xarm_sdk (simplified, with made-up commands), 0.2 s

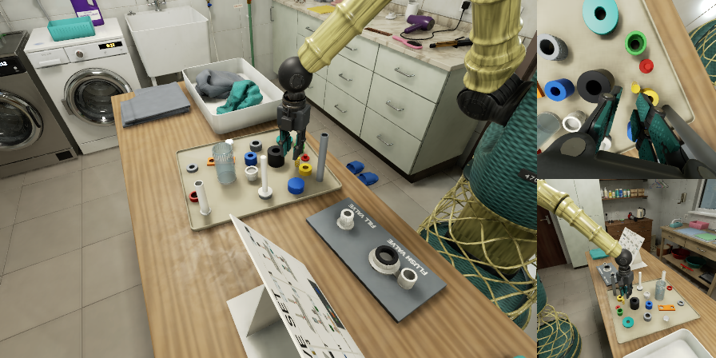R 623 -495 82, 1 -1 -100, -42 91 -1, 26. Camera 1102 39 612, -43 -60 -67, -79 61 -3
arm.set_servo_cartesian([622.9, -495.0, 82.3, -179.4, 0.3, -155.0])
arm.set_gripper_position(199)

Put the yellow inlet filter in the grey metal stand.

arm.set_servo_cartesian([611.4, -494.9, 72.9, -179.9, 0.3, -157.5])
